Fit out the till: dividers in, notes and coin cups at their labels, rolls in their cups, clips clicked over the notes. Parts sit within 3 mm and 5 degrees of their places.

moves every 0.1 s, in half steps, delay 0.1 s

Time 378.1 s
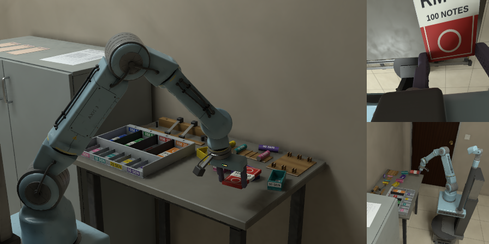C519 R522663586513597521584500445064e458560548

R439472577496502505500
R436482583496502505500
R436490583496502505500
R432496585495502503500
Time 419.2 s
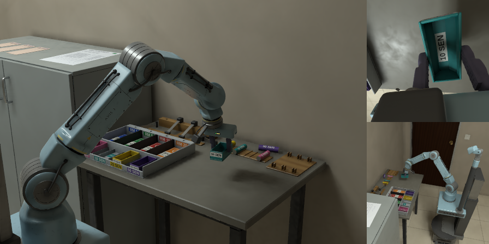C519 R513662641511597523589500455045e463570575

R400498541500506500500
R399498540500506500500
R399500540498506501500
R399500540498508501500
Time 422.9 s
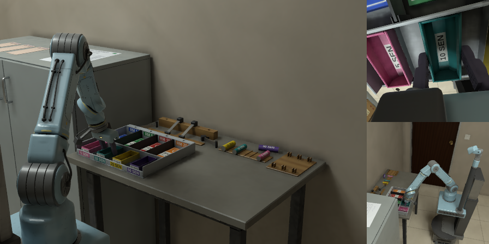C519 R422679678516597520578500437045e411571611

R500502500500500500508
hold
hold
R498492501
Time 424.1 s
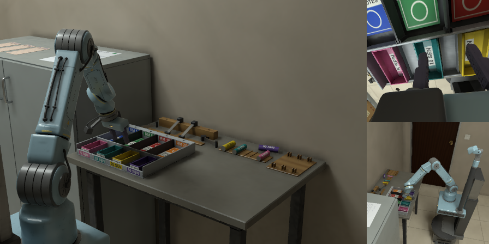C519 R437668680518596523578500437053e419568606

R604494511506500494500
R602498512506500494500
R602498512506500494500
R602500512504500495500
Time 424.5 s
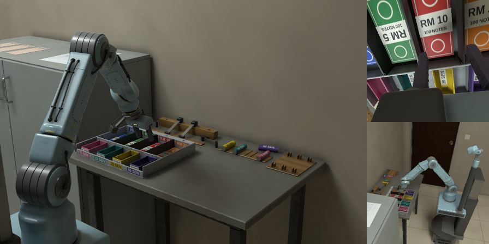C519 R462667683522594527578500437053e430571606

R604500511504500495500
R604500511507500496500
R604498511507500496500
R602500512506500494500
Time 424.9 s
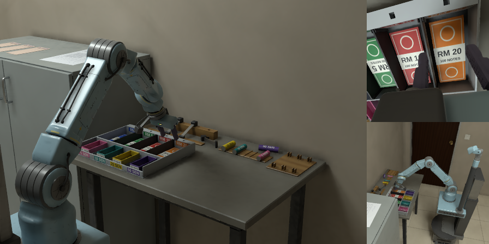C519 R482667685524592530578500437053e443577606

R604500511506500494500
R602500512507500496500
R604500511507500496500
R602504512504500495500
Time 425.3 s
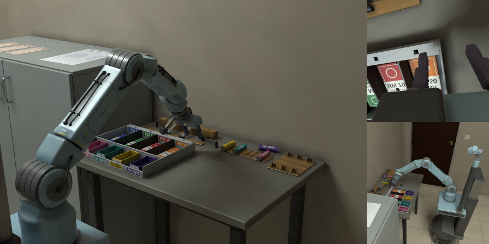C519 R505667687527590535578500437053e456585605

R597506511504500495500
R585508510504500495500
R570510507505500497500
R551512506505500497500
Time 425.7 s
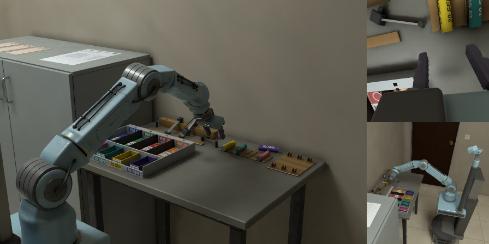C519 R524669690529588537578500438053e466597606

R539514504
R521514505
R510510501
R503506501
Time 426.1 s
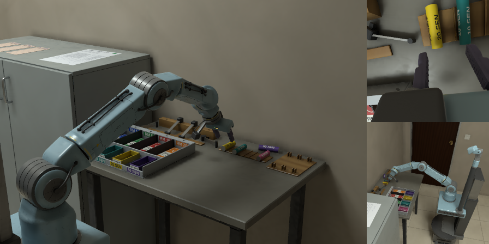C519 R529672690530587538578500438053e469602607

R500502500
hold
hold
hold
R500500500500500500477
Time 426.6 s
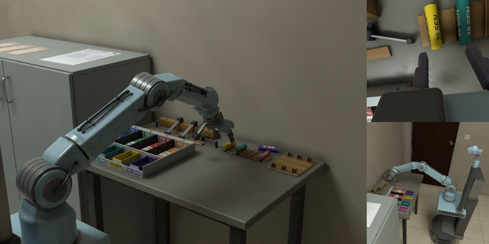C519 R529672690530587538578500438053e469602607

hold
hold
hold
hold
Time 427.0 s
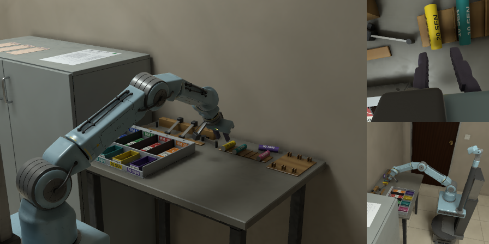C519 R529672690530587538578500438030e469602607

hold
R502504504
R508514510
R510526510
R509534509
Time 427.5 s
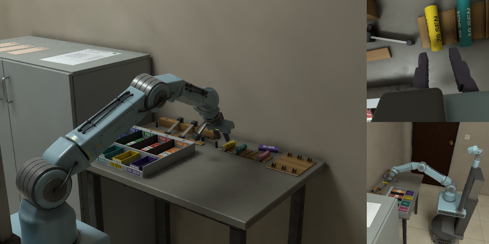C519 R531675692530587538578500438030e470606608

R505534504
R504530500
R504520498
R503512496
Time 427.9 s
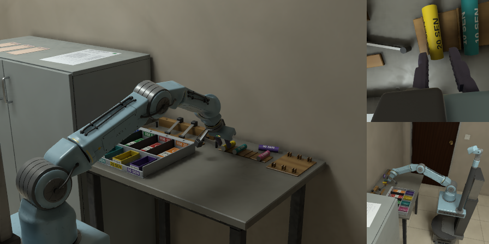C519 R532681692530587538578500438030e471610609

hold
R500502500
hold
hold
hold
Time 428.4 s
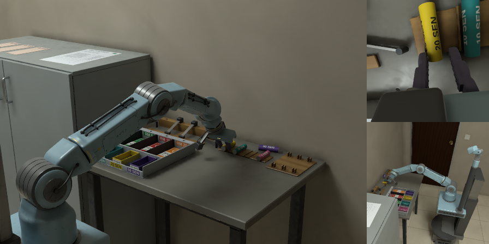C519 R532682692530587538578500438030e471610609

R500500500500500500470
hold
hold
hold
hold
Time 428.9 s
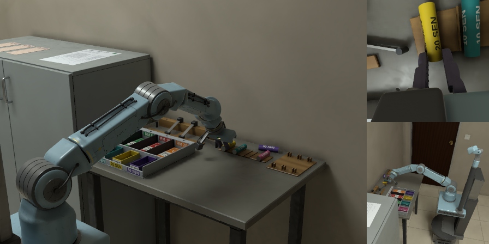C519 R532682692530587538578500438020e471610609

hold
R500492500
R500480500
R497460499
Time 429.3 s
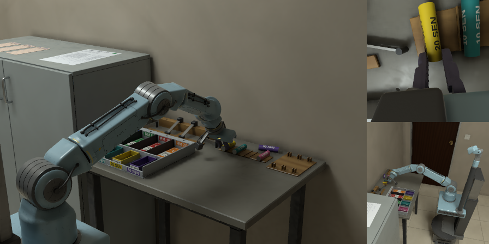C519 R532681692530587538578500438020e471609609

R491444496
R480436493e486452483
R463438486498500501500e480440481
R446446480495500503500e471432480
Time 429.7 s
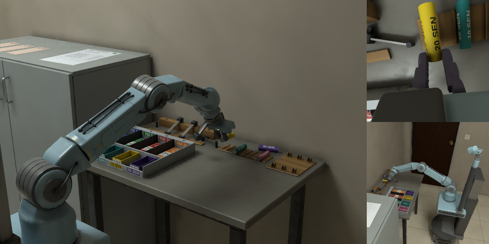C519 R529670691530587538578500438020e468599606

R427454474494502506500
R410468469494502506500
R400480463492500507500
R396488461492500507500
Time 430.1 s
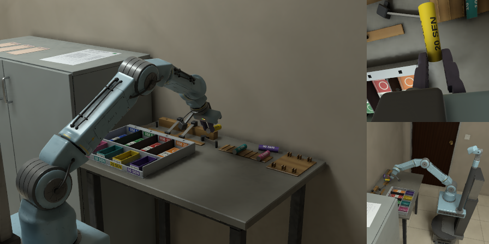C519 R509661684527590533578501437020e458583601

R396494464492500507500
R393498463490500508500
R395502462490500508500
R395502462492500507500
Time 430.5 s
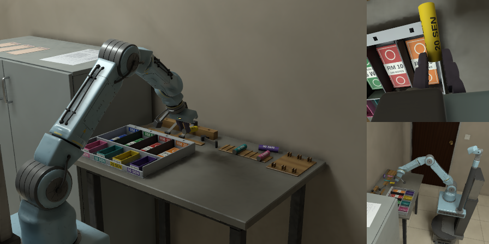C519 R489660676523593528577501437020e445571597

R393500463491502505500
R393500463491502505500
R395502462492500507500
R395504462492500507500
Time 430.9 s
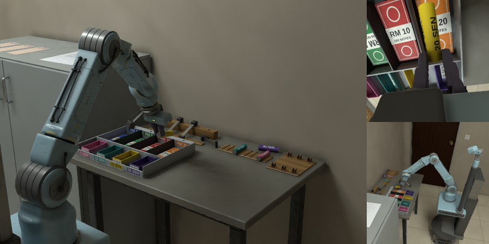C519 R466660668519596523577500436020e433563593

R398506464492500507500
R408508469492500507500
R423510472494500506500
R440514478496500505500
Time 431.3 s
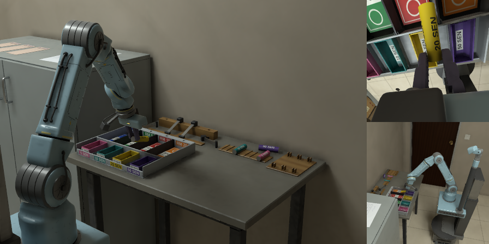C519 R443662660514598517577500436020e424559590

R458516486496500502500
R476514493496500502500
R489510497
hold
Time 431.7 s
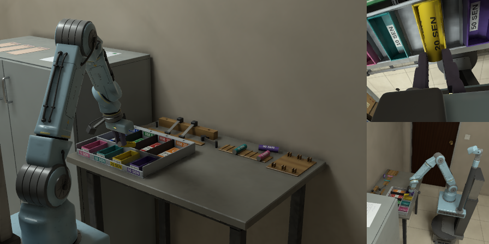C519 R437665658512598514576500436020e422559591

hold
hold
R500508500
R500516500
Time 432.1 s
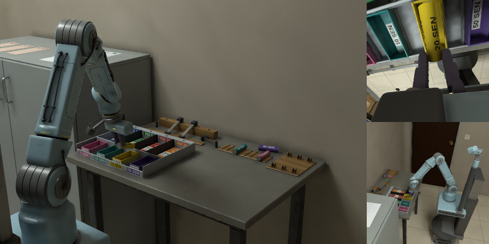C519 R437665658512598515576500436020e422559592

R500526500500502500500e509510516
R500530500
R500534500
R498530501
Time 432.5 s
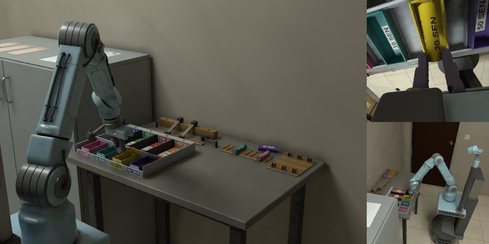C519 R437671658512598514576500435020e423562596

R500524500
R500514500
R500506500
hold
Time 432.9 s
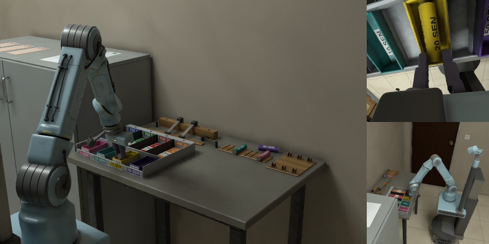C519 R437676658513598515576500435020e423563598

hold
R499500498500500500510
R499500498500500500508
hold
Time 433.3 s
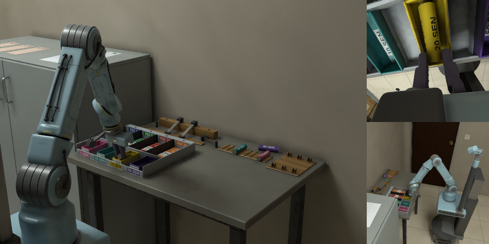C519 R437676658513598515576500435028e423563598

hold
R500498500
R499486503
R499472503
R506466503
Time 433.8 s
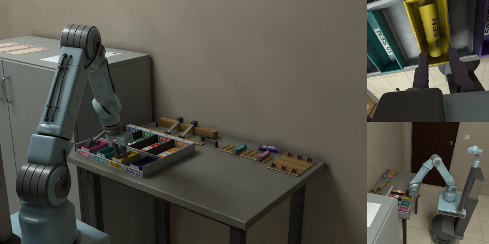C519 R436674658513598515576500435028e423562597

R519470506502500499500
R547478511503500496500
R572484515504498495500
R594490522507498496500
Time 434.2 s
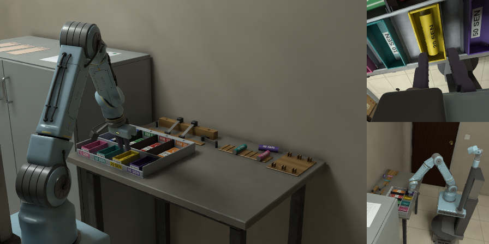C519 R443668660514598516576500435028e426561594

R605494525509500495500
R607496525508500493500
R607498524508498493500
R609498525508498493500
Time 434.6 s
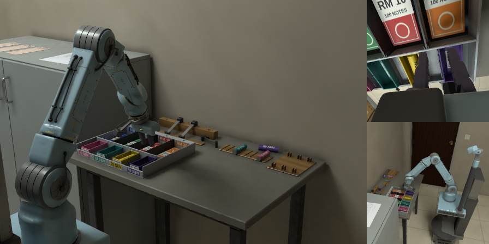C519 R466667665518596522577500436028e438566595

R609498525508500493500
R607500524508500493500
R607500524508500493500
R607500525508498493500
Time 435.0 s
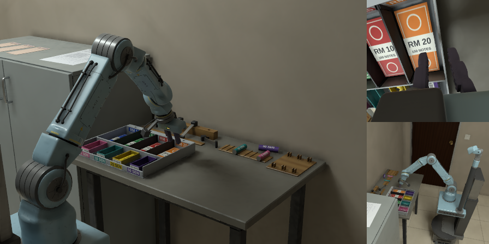C519 R492667671522593528577500437028e450573596

R609498525508498493500
R607500524510500492500
R607502524510500492500
R605506525508500493500
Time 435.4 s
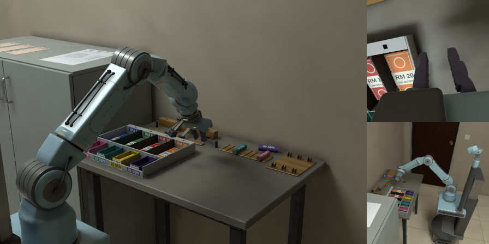C519 R513667675526591533578500437028e463584597

R602508524508500493500
R585510522506498494500
R568514515504498495500
R547518511505500497500
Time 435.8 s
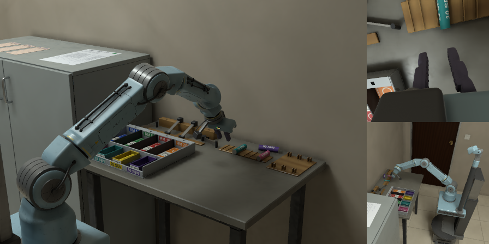C519 R534669680529588537579500438028e473598600

R532520508
R516514505
R504510503
hold
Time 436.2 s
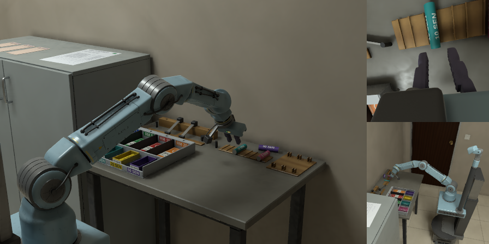C519 R540672681530587539578501438028e476603600

hold
hold
hold
R504510507
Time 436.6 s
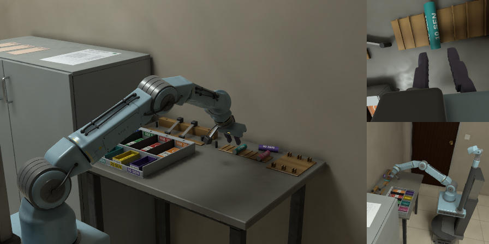C519 R539673681530587539578501438028e475603601

R509520513
R509532513499502498500
R507534508
R504532503
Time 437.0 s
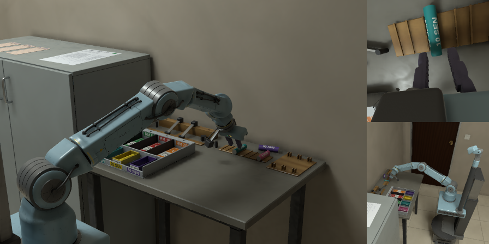C519 R541679684531587538578500437028e476609604

R504524498
R503514496
R502508499
R502504499
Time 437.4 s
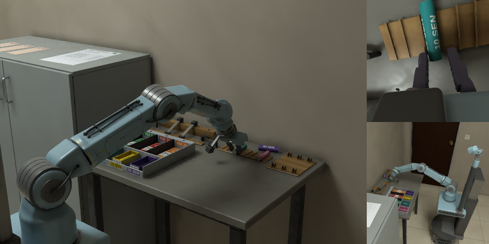C519 R542682683531587538578500437028e477611604

hold
R500500500
hold
R500500500500500500472
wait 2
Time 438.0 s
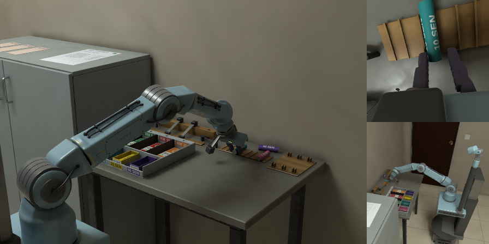C519 R542682683531587538578500437025e477611604

hold
hold
hold
R498498501
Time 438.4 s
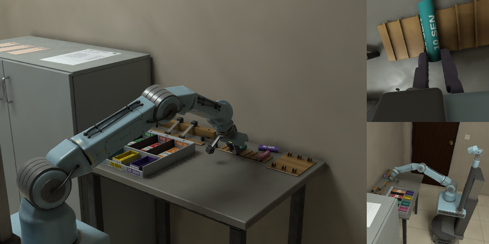C519 R542682683531587538578500437018e477611604

R498486501
R498470501e501488490
R495448498e498474488
R485436497
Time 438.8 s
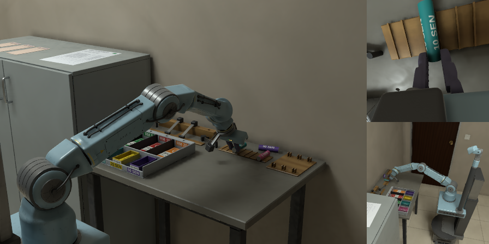C519 R541678683531587538578500437018e477608602

R466432496498500501500
R447440495497500504500
R427452492496500505500
R411462492496500505500
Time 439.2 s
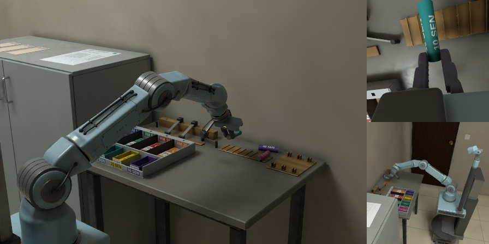C519 R533665682530588537578500437018e470594600

R399474491494500506500
R394484490493500504500
R391494489493500504500
R393498488494500506500
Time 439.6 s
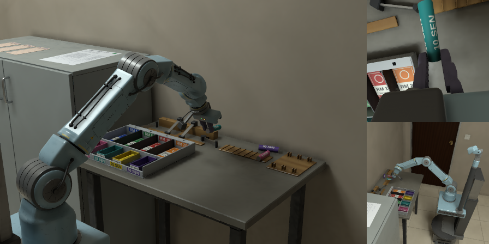C519 R511660680527590533578500437018e457580598

R393500488494500506500
R394500490494500506500
R392500491494500506500
R393500488494500506500
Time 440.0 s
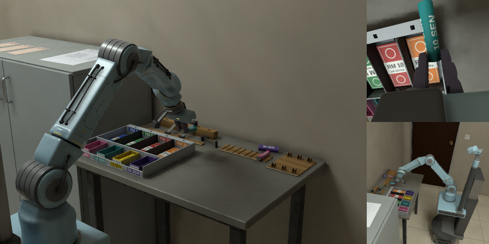C519 R484660677523593528577501437018e445571598

R393500488493500504500
R391500489491500505500
R392500491492500507500
R392498491494502506500
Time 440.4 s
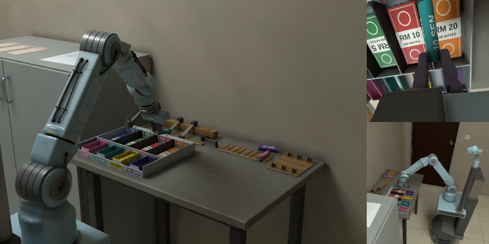C519 R460660675519595523577500436018e433566598

R394500490494502506500
R393502488494500506500
R396504489494500506500
R398506490493500504500
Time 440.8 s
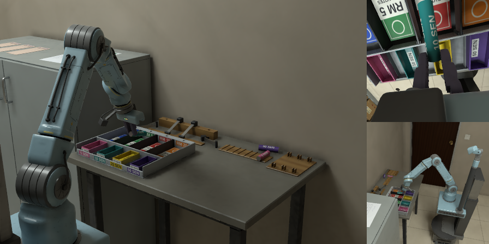C519 R440661673516597519577500436018e422563598

R416510492495500503500
R433512494497500504500e481500506
R452512496497500504500
R469514497
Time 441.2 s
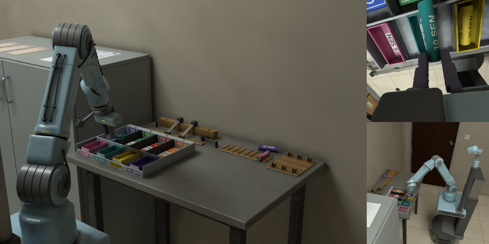C519 R423663671513598516576500436018e416562599

R483512498
R495508498
hold
hold
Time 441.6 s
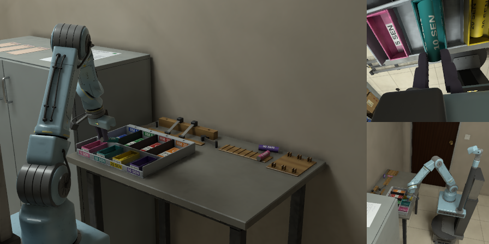C519 R420665671513598515576500436018e416563600

hold
R500508500498500501500
R500516500
R500526500498500501500
R500530500
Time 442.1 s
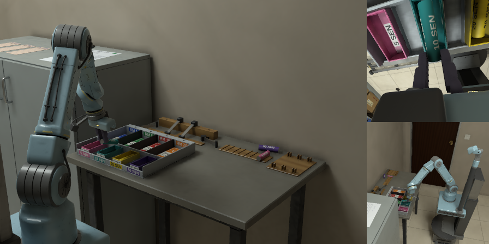C519 R420669671512598514577500436018e416565602

R500534500
R500532500
R500522500
R500514500
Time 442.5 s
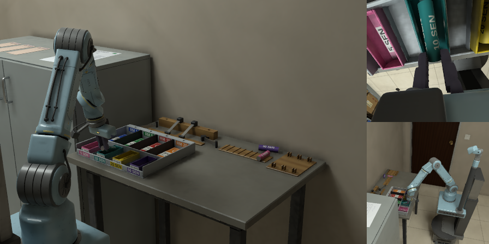C519 R420675671512598514577500436018e416567606

hold
hold
R500500500
hold
R500500500500500500510
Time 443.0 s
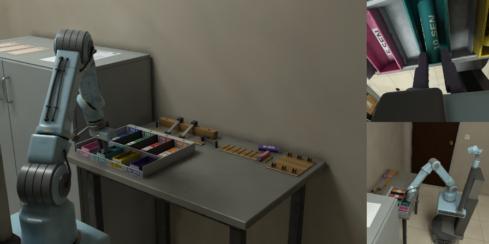C519 R420676671512598514576500436018e416568606

R500500500500500500509
hold
hold
R500498500
R498486501
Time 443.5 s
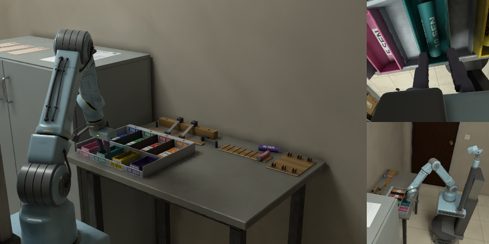C519 R420676671512598514576500436027e416568606

R499472503
R509468500
R524472498
R552476499504500498500
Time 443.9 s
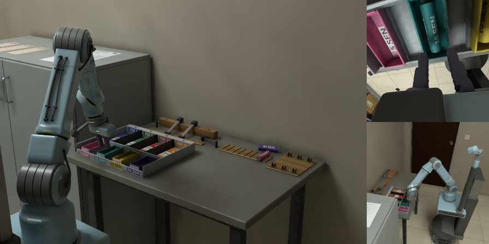C519 R421671671512598514576500436027e417565603

R577484499505500497500
R597490497506500494500
R606494497506500494500
R609496495506498494500
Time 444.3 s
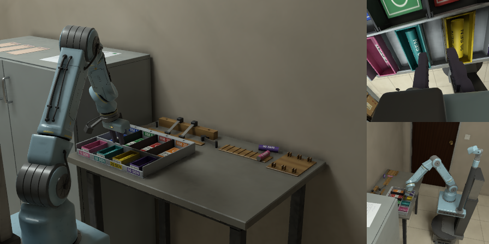C519 R441667670515597518577500436027e425564599

R609500495507498496500
R607500496507500496500
R610498497506500494500
R610498497506500494500
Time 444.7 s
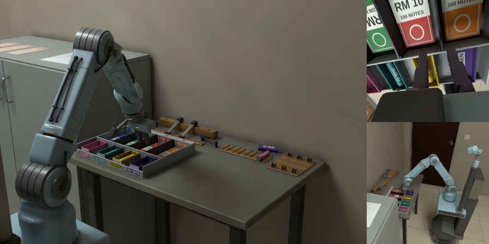C519 R462667669518596522577501436027e437567597

R609500495506500494500
R609500495508500493500
R610500497508500493500
R610498497506500494500e567528484
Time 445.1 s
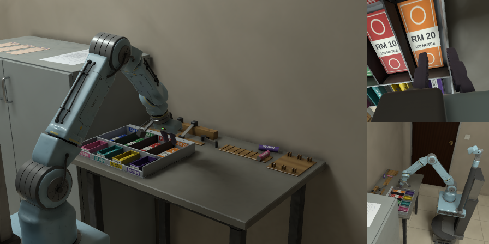C519 R489667669522593528577500437027e449571595

R609500495506500494500e566532482
R611500494506500494500
R608500498506498494500
R607498496509498495500
